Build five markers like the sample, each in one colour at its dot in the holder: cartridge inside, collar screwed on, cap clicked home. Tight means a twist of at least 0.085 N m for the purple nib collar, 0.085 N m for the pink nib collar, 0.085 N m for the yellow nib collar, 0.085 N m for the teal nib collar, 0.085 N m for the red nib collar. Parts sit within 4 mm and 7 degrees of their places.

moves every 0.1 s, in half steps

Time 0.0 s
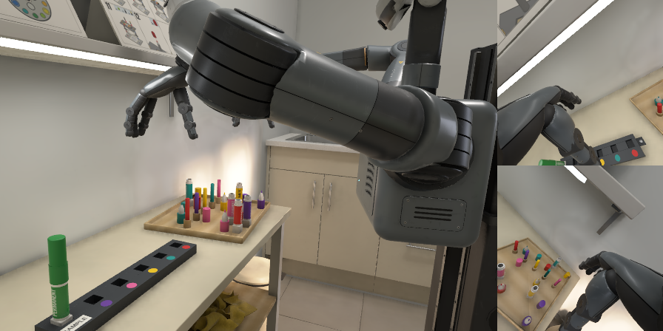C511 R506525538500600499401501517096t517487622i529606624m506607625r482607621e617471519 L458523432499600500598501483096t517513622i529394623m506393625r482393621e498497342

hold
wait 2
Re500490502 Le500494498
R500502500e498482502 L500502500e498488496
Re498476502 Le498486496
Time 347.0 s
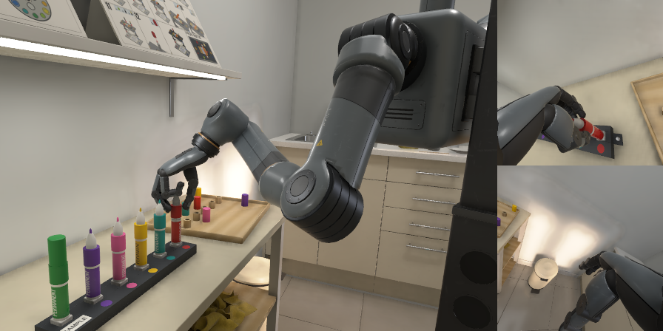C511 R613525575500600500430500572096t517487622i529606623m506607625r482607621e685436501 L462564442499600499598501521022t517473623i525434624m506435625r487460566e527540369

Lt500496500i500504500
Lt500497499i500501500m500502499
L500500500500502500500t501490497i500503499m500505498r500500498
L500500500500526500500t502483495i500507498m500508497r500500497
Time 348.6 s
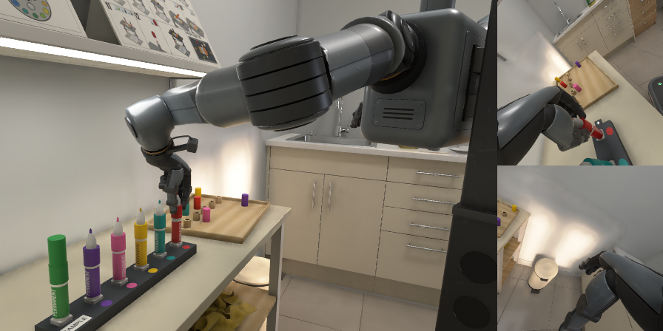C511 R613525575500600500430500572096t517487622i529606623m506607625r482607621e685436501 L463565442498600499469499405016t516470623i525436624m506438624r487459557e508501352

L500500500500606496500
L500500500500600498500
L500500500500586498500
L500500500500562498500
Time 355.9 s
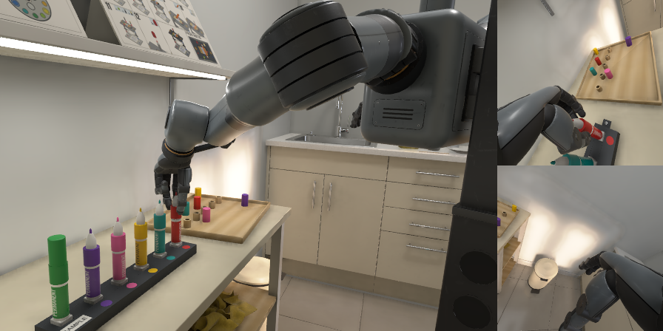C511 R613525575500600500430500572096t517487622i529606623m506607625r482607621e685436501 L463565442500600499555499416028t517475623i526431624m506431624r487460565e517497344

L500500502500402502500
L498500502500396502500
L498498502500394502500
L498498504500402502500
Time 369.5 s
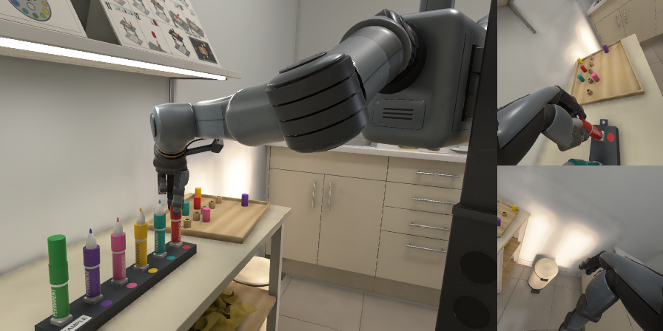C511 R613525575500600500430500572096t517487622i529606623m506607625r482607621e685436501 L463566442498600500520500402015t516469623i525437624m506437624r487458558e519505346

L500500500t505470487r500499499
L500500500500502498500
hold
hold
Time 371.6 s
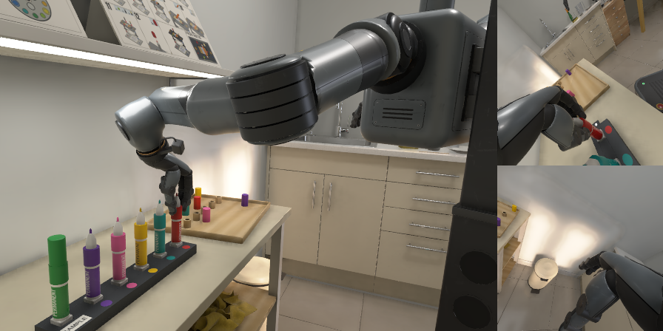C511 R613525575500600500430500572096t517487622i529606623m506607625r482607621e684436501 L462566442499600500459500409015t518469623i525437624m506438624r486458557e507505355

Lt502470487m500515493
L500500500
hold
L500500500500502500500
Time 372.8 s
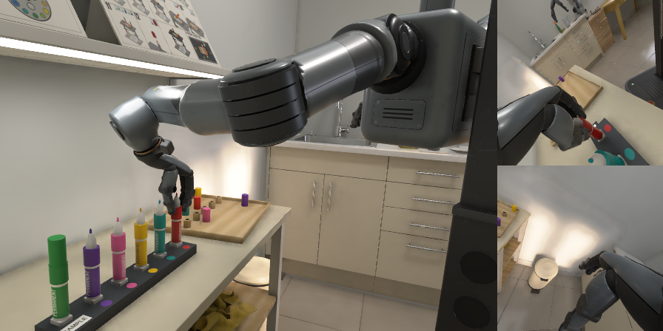C511 R613525575500600500430500572096t517487622i529606623m506607625r482607621e684436501 L462566442499600500446500416015t518469623i525437624m506438624r486458557e505506357

L500500500498510500500
L500500500498518500500
L500500500500514500500t500470488
hold
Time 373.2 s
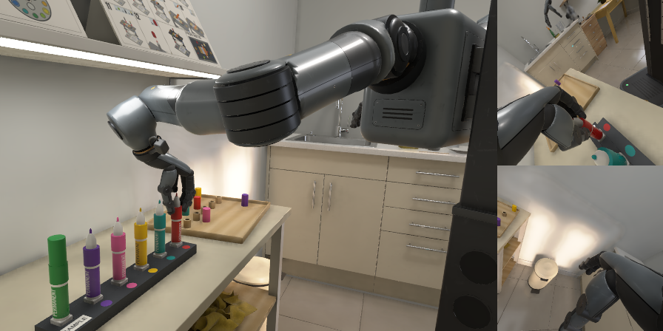C511 R613525575500600500430500572096t517487622i529606623m506607625r482607621e684436501 L462566442499600500439499421015t518469623i525437624m506438624r486458557e503506359

hold
L500500500500510500500
L500500500500518500500
L500500500500514500500
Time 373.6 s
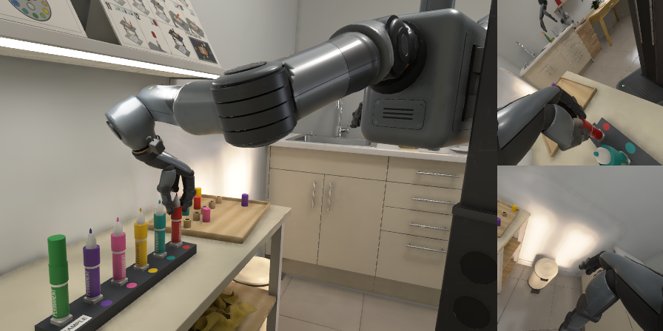C511 R613525575500600500430500572096t517487622i529606623m506607625r482607621e684436501 L462566442499600500433499426015t517469623i525437624m506438624r486458557e502507360

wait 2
Lt499477491i499512496m500511495
L500502500t500492498i500504499m500504499
Lt500501500i500499500m500499500
L500500500t500501500i500499500m500499500
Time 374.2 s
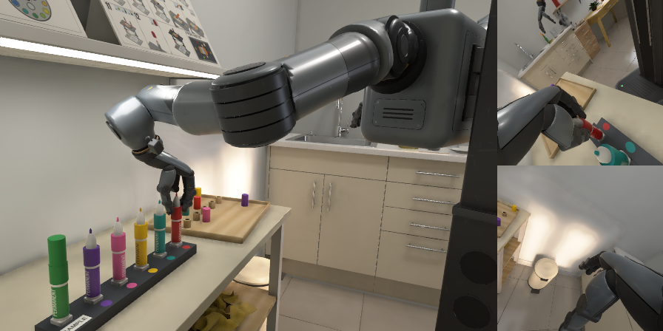C511 R613525575500600500430500572096t517487622i529606623m506607625r482607621e684436501 L462566442499600500433499426018t518471623i525436624m506437625r486458557e502507361

Lt500501500i500498500m500498500
L500498500t500501500i500498500m500498500
L500498500500492500500t499506500i501494500m500494500r500501501
L500498500500480500500t499507500m500493500r500501505
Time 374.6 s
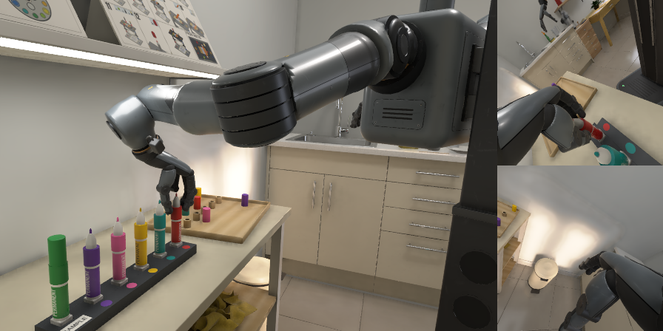C511 R613525575500600500430500572096t517487622i529606623m506607625r482607621e685436501 L462565442499600500436499423027t517475624i526431624m506432625r487458558e502507360

L500500500500466500500t499504500i500497500m500496500r500502506
L502498500500454500500r500501506
L502490500500442500500r500501505e535482460
L500484500500432500500e539474456
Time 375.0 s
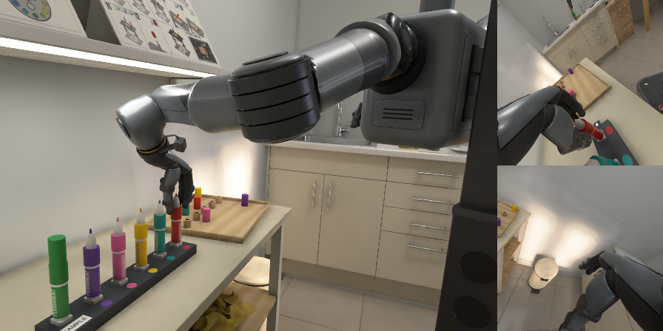C511 R613525575500600500430500572096t517487622i529606623m506607625r482607621e685437501 L462564442499600500469499405032t517478624i526430624m506429625r487460565e508505354

L500478500500428500500e543478459
L500472500500428502500
L502468500500438502500
L502464502502450500500
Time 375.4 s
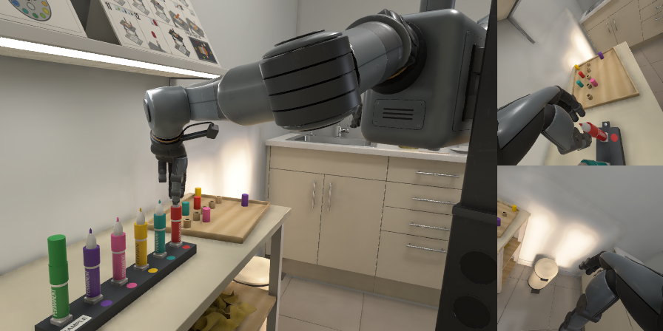C511 R613525575500600500430500572096t517487622i529606623m506607625r482607621e684436501 L463559442499600499514499401032t517478624i526430624m506429625r487460566e516500346

L503456508502470500500
L507452516
L514464537498498500500
L522482558498498500500
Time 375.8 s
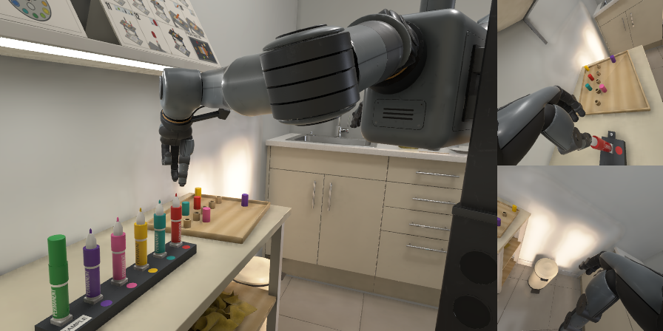C511 R613525574500600500430500572096t517487622i529606623m506607625r482607621e684436501 L464549446499600500528500404032t517478624i526430624m506429625r487460566e516499346

L531502576500496500500
L536514589502496500500
L538522593502496500500
L538528593500494500500
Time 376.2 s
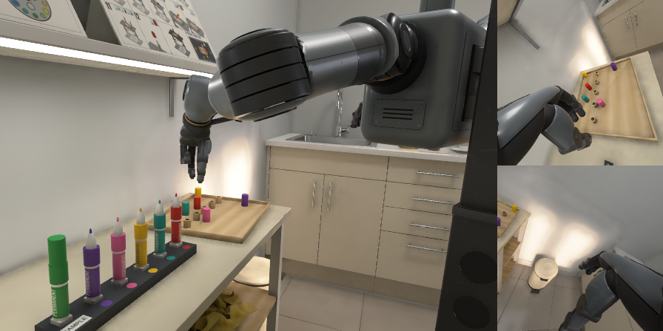C511 R613525575500600500430500572096t517487622i529606623m506607625r482607621e684436501 L473552467499600499531500405032t517478624i526430624m506429625r487460566e504499355

L538530593500492500500
L540530593502492498500
L540532595502494500500
L540532595502494500500
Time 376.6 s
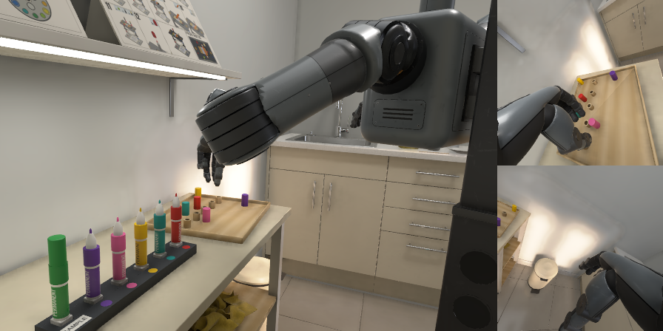C511 R613525575500600500430500572096t517487622i529606623m506607625r482607621e684436501 L480558485499600499536499407032t517478624i526430624m506429625r487460566e497514372

L540530595502494500500
L540530595502494500500
L540530595502494500500
L540530593500494500500
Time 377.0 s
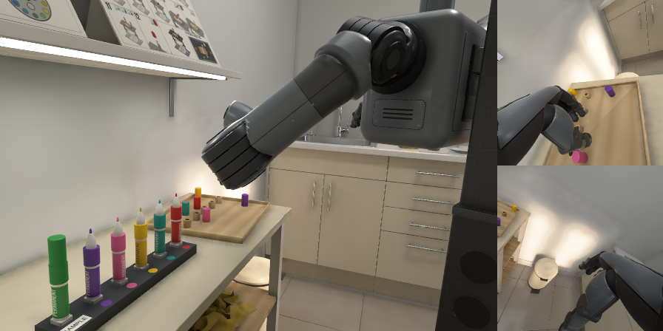C511 R613525575500600500430500572096t517487622i529606623m506607625r482607621e684436501 L489565505500600500541500409032t517478624i526430624m506429625r487460566e496528393

L540530591500494502500
L540530593502494502500
L536530589502494500500
L535528582
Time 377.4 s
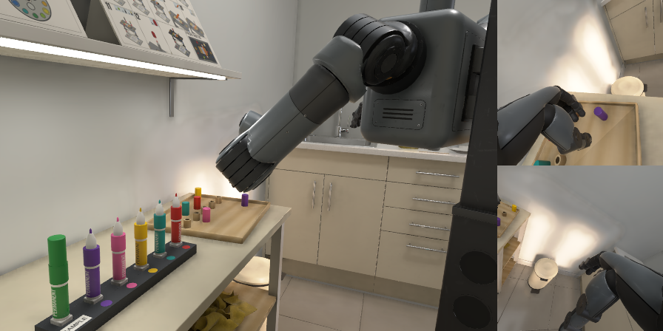C511 R613525575500600500430500572096t517487622i529606623m506607625r482607621e684436501 L498572528499600499545500411032t517478624i526430624m506429625r487460566e501535414

L528522564502498500500
L519514545502498500500
L509508523
hold
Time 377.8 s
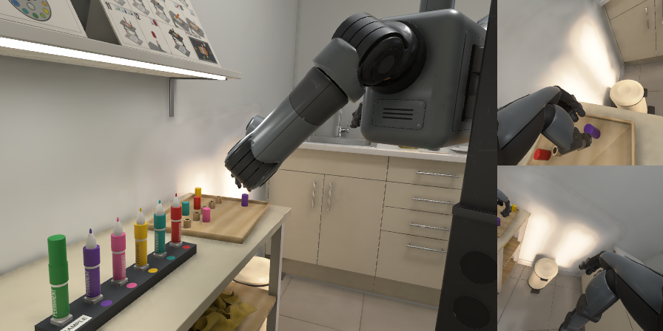C511 R613525575500600500430500572096t517487622i529606623m506607625r482607621e685436501 L502575536499600500546500411032t517478624i526430624m506429625r487460566e504536425

hold
hold
L500500500
L500510500
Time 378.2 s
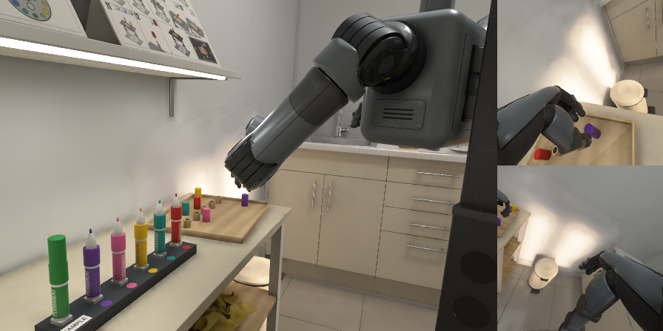C511 R613525575500600500430500572096t517487622i529606623m506607625r482607621e684436501 L502575536499600500546501411032t517478624i526430624m506429625r487460566e504536424

L500530500
L500542500
L500542500
L502530500
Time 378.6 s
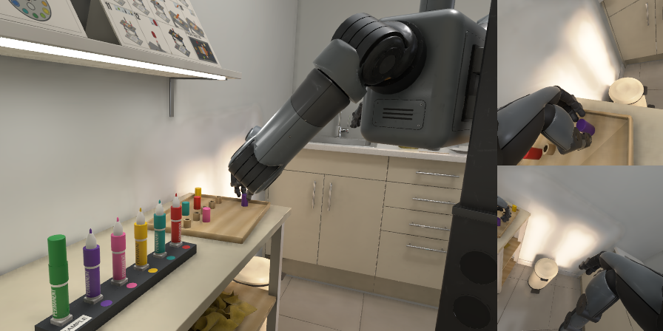C511 R613525575500600500430500572096t517487622i529606623m506607625r482607621e684436501 L502584536499600500546500411032t517478624i526430624m506429625r487460566e506538424

hold
hold
hold
L498500498
hold
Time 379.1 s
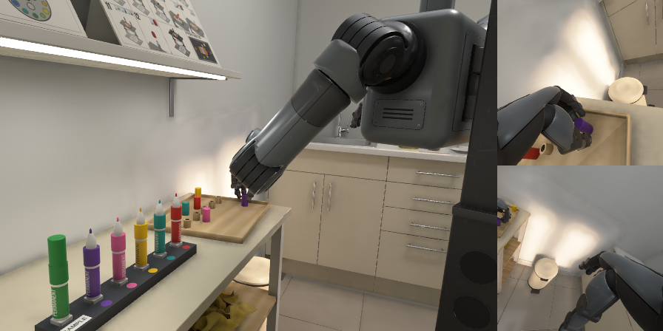C511 R613525575500600500430500572096t517487622i529606623m506607625r482607621e684436501 L502584536499600500546501411032t517478624i526430624m506429625r487460566e507538424

L498500498
hold
hold
hold
Lt500494500i500505500m500506500
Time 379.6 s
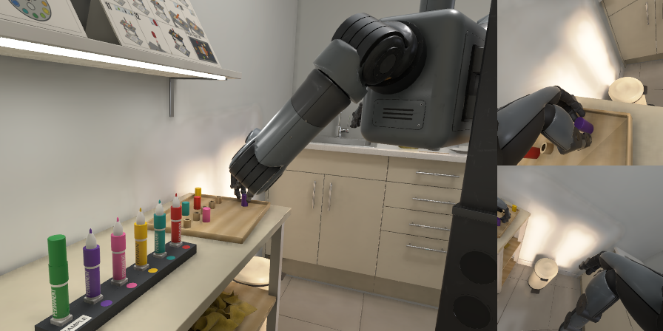C511 R613525575500600500430500572096t517487622i529606623m506607625r482607621e684436501 L502584536499600500546501411031t517477624i526430624m506429625r487460566e507538424

L502500502500498502500t500489500i499510500m500511500
Lt501492499i500503500m500504499
L500500500500500500500t500500499i500501500m500501500
Lt500495499i500504499m500504499
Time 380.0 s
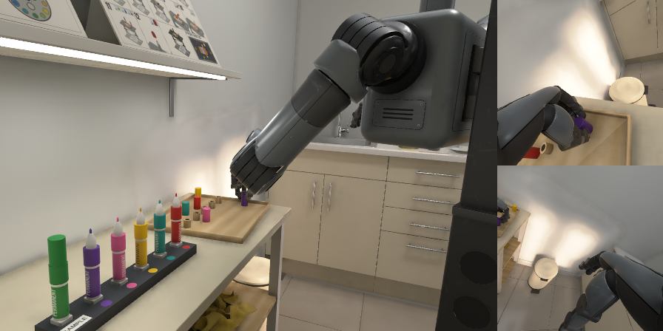C511 R613525575500600500430500572096t517487622i529606623m506607625r482607621e684436501 L502584536499600500547501412018t517470623i525435625m506435624r487460566e507538424

Lt501483495i499511497m500511497r500499498
Lt503471489i499515495m500515494r500500497
L500498498t504469487i499516495m500515493r500500497
L496484494r500500497
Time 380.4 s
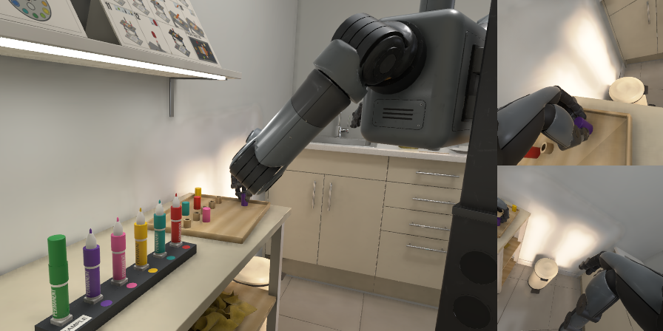C511 R613525575500600500430500572096t517487622i529606623m506607625r482607621e684436501 L502584536499600500547501412013t517468623i525438624m506438624r487460563e507538424

L487468487t504472488r500500497e483488489
L470460468500498500500t503474490i499514495m500513494r500500497e474484470
L453458445t503477491i499513495m500512494r500500497
L442464428500498500500t503480493i499511496m500511496
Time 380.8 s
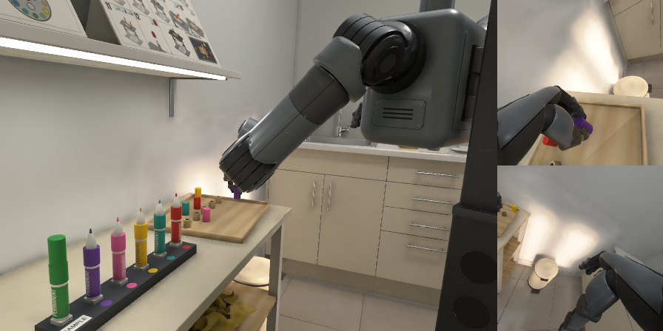C511 R613525575500600500430500572096t517487622i529606623m506607625r482607621e685436501 L494575527499600501548501412013t517468623i525438624m506439624r487460559e502535417

L435468420500496500500t502482494i499510497m500510496r500499498
L433474414t502483494i499509497m500509496r500499498
L438476412498496498500m500508496
L440478412498494498500t502484495i499509497r500499499e483464417
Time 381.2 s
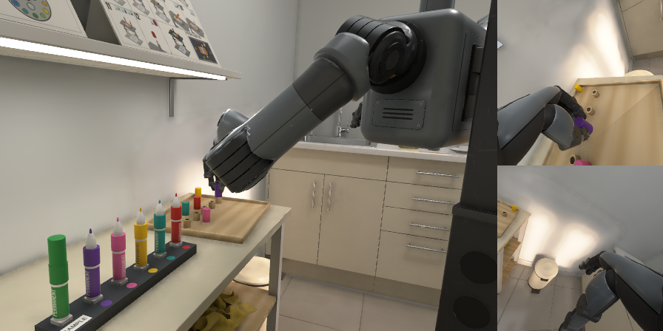C511 R613525575500600500430500572096t517487622i529606623m506607625r482607621e685436501 L480569508499600500551501414014t517468623i525437625m506438624r487459557e498531399

L440478410t502483495m500509496
L442478406500496500500t502481494i499510497m500510496r500499499
L446478406500494500500t502480493
L448478406498494500500
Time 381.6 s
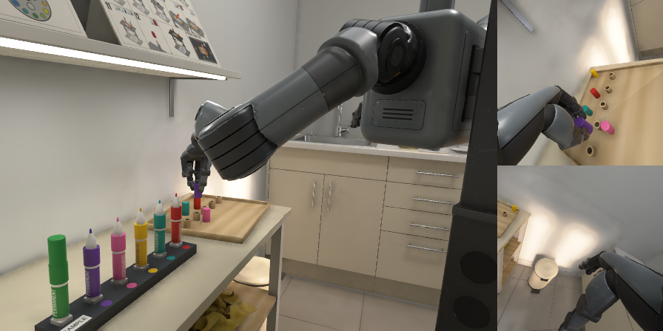C511 R613525575500600500430500572096t517487622i529606623m506607625r482607621e685437501 L469565490499600501553501415014t517468623i525437625m506438624r486457556e497521380

L452478405498494500500t502481493
L452478403500492500500
L454478401500492500500
L458478399498494500500
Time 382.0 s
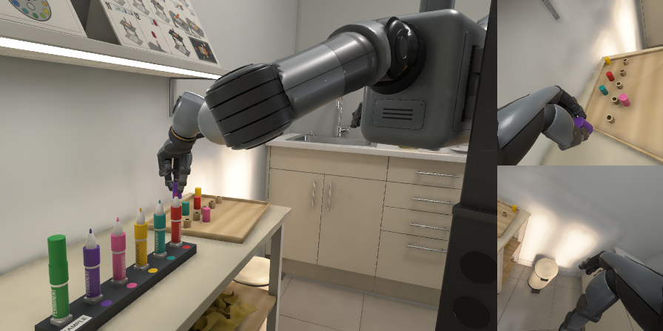C511 R613525575500600500430500572096t517487622i529606623m506607625r482607621e685437501 L458560469499600501557501418013t517468623i525437625m506438624r486457556e501508362

L462478399498494500500
L466478400498494500500
L466478398498494500500
L469478396500494500500
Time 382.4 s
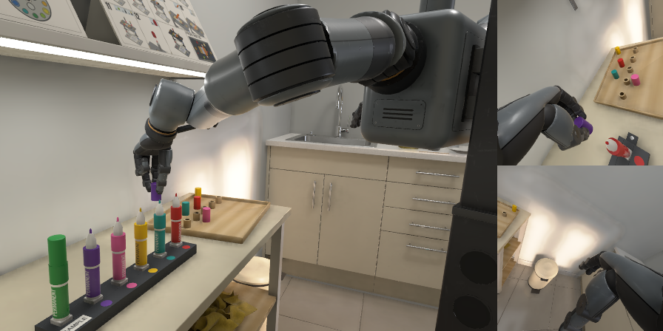C511 R613525575500600500430500572096t517487622i529606623m506607625r482607621e685437501 L450555444499600500561501421013t517468623i525437625m506438624r486457556e509494349

L471478394500494500500
L473478392498494500500
L477478392498494500500
L479480390498494500500
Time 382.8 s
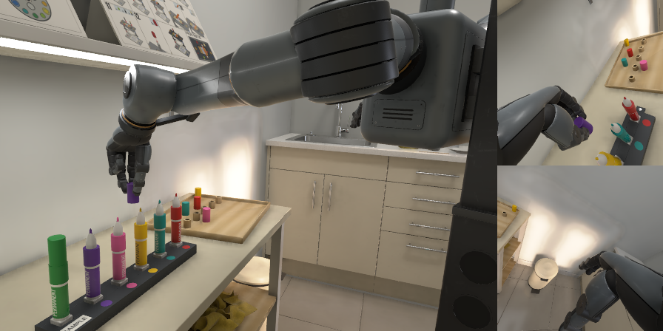C511 R613525575500600500430500572096t517487622i529606623m506607625r482607621e685437501 L444550421498600500564502423013t517468623i525437625m506438624r486457556e523493341

L481480391e557532482
L485480391498496498500e553544489
L487482391498494498500e546550497
L491490395e538538498
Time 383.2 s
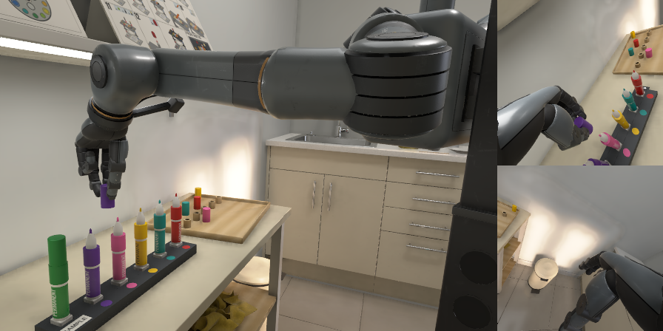C511 R613525575500600500430500572096t517487622i529606623m506607625r482607621e685437501 L441545400498600500567501425013t517468623i525437625m506438624r486457556e535501338

L494500407e528518498
L496510434498498498500
L498516464
L499514484500498500500
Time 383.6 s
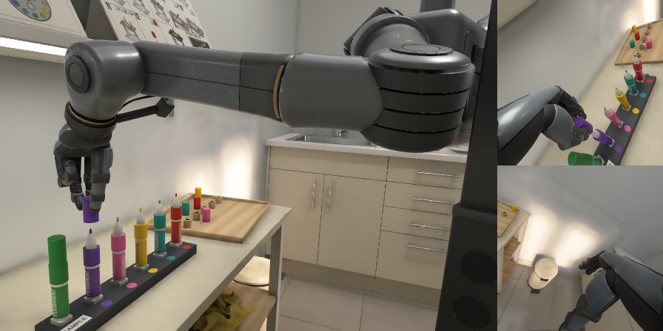C511 R613525575500600500430500572096t517487622i529606623m506607625r482607621e684436501 L440547385499600499568500426013t517468623i525437625m506438624r486457556e539503337

hold
hold
hold
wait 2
L502500502
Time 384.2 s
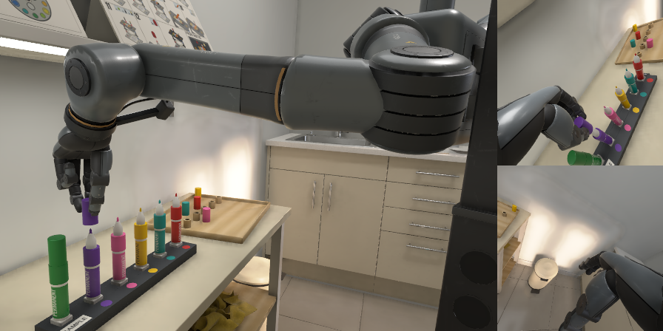C511 R613525575500600500430500572096t517487622i529606623m506607625r482607621e685436501 L440547385499600499568501427013t517468623i525437625m506438624r486457556e540504337

hold
L502500500
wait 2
L500504498502500500500
L500510498504500500500
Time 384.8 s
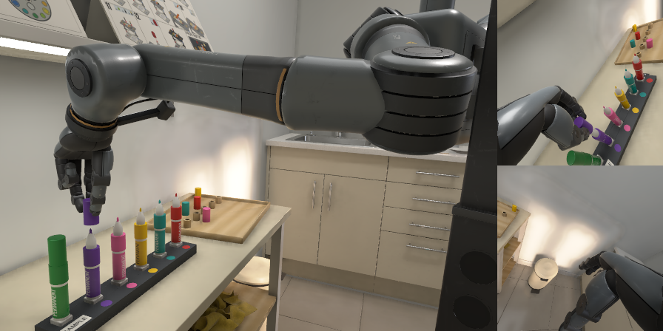C511 R613525575500600500430500572096t517487622i529606623m506607625r482607621e685436501 L440548385499600500568501427013t517468623i525437625m506438624r486457556e540504337

L498518498506500502500
L498522496508500503500
L498526496
L500528498502500500500
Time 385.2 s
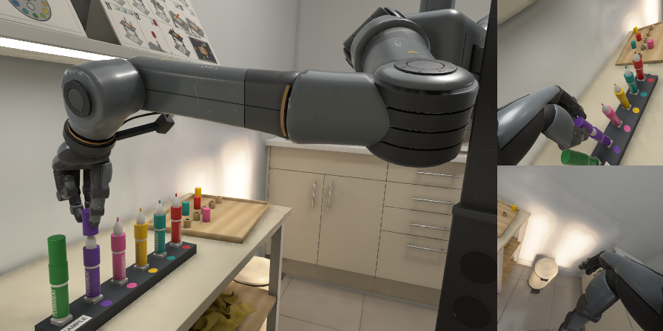C511 R613525575500600500430500572096t517487622i529606623m506607625r482607621e684436501 L440552384497600504568505427013t517468623i525437625m506438624r486457556e541507338

L500526500
L500524500
L500520500
L500518500
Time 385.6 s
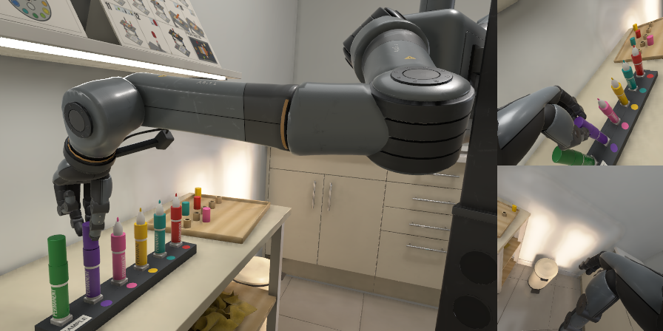C511 R613525575500600500430500572096t517487622i529606623m506607625r482607621e685436501 L439557384497600505568505427013t517468623i525437625m506438624r486457556e541509339

L502518500
L502522498
L500520498
Lt502481493i499511496
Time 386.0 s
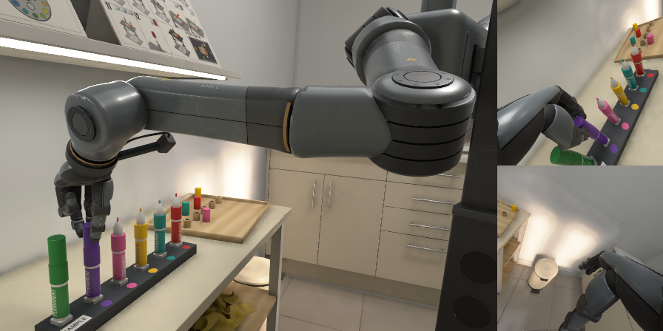C511 R614525575500600500430500572096t517487622i529606623m506607625r482607621e684436501 L440558384496600505568506427013t517468623i525437625m506438624r486457556e541509339

L500510498t503479493i499512496
L500502498t503478492m500511496
L500496498t503477492i499512496
L500490498
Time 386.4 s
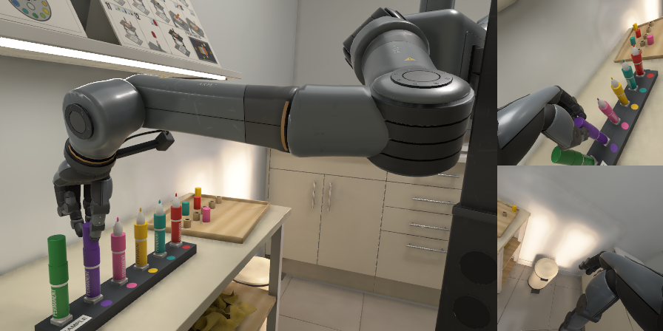C511 R613525575500600500430500572096t517487622i529606623m506607625r482607621e685437501 L440557384497600505568505427013t517468623i525438624m506439624r486457556e541509339

L500490500
Lt503479492m500510495
Lt503480493i499511497m500510496
hold
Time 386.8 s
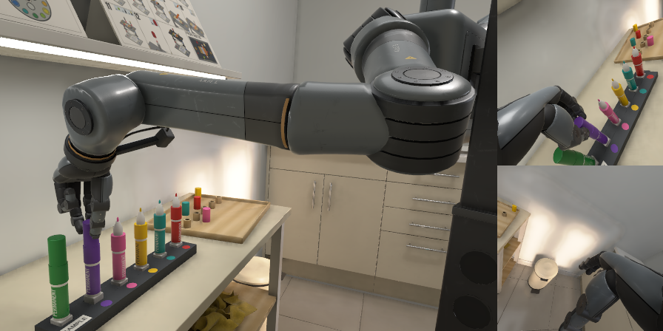C511 R613525575500600500430500572096t517487622i529606623m506607625r482607621e685436501 L440556384497600505568505427013t517468623i525437625m506439624r486457556e541509339

Lt502481493m500509496
Lt502482494i499510496
Lt501483495m500508497
L502500500i499509497
L500504500t502482494
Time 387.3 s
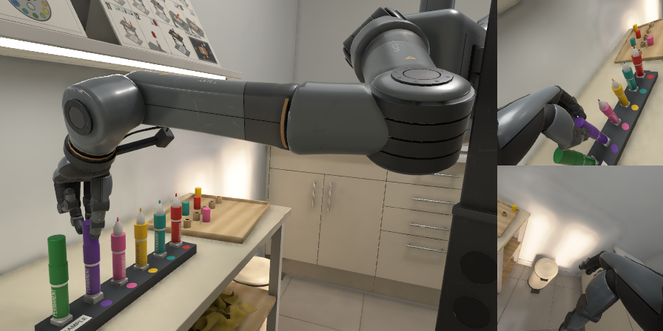C511 R613525575500600500430500572096t517487622i529606623m506607625r482607621e685436501 L440556384497600505568505427014t517469623i525438624m506439624r486457556e541509339

hold
L500502500t502483494
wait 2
Lt502484495m500507497
L500502500t501493498i500504499m500503499
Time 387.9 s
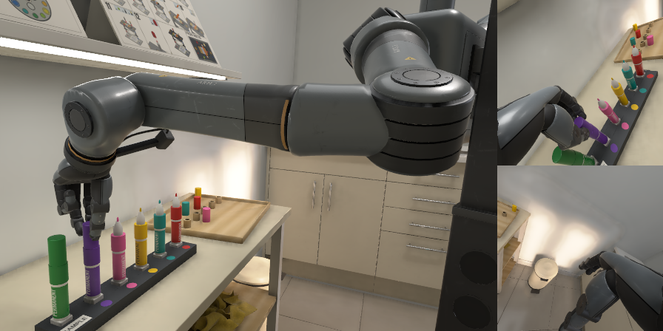C511 R613525575500600500430500572096t517487622i529606623m506607625r482607621e685436501 L440557384497600505568505427014t517468623i525437625m506438625r486457556e541509339

Lt500501500i500499500m500499500
L500498500t500501500i500499500
Lt500501500i500498500m500498500
L500494500t500502500i500498500m500498500
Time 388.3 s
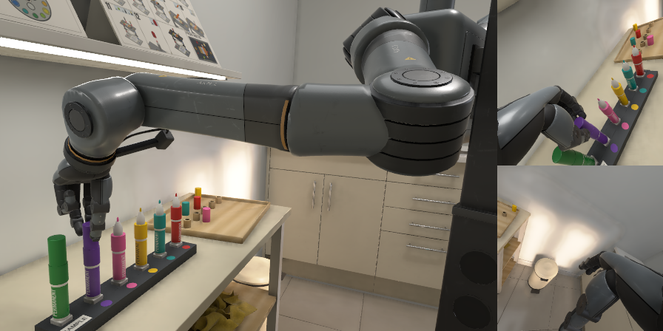C511 R613525575500600500430500572096t517487622i529606623m506607625r482607621e685436501 L440557384497600505568505427018t517470623i525435625m506437625r486457556e541509339

L500478500t500503500i500496500m500496500
L502460502t500506500i501494500m500493500r500502505
L503448508i500496500r500501505e499480492
L507446522500502500500m500497500r500500506e496480494
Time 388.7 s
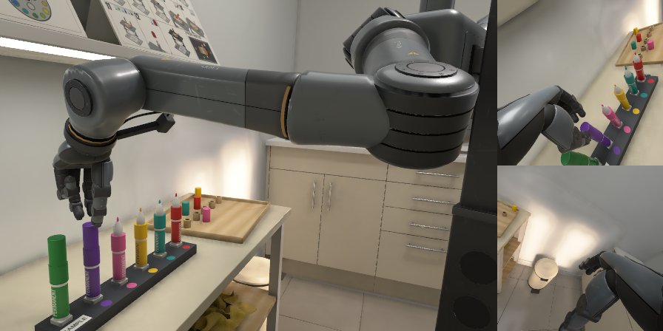C511 R613525575500600500430500572096t517487622i529606623m506607625r482607621e685437501 L440550385497600505568505427029t517475623i526430625m506430625r487459560e541506338

L515456547500506502500r500501506e496486496
L521472572500508504500
L528490590498510504500r500501503
L532502602498514504500
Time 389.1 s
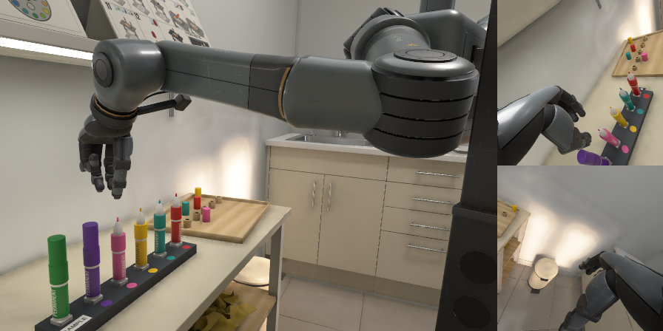C511 R613525575500600500430500572096t517487622i529606623m506607625r482607621e684437501 L445543399495600504563506423030t517477623i526430625m506429625r487460566e540504337

L533508604500516506500r500500501
L533512604499518508500
L533514604498518506500e461494510
L533512604498520506500
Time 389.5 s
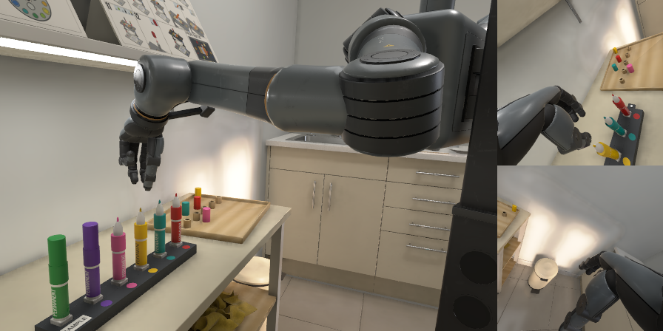C511 R613525575500600500430500572096t517487622i529606623m506607625r482607621e684437501 L452545422491600503553507415031t517477623i526430625m506429625r487460567e533504339

L535512604499520508500
L533512604499520508500
L533512604499520508500
L534514602501520508500
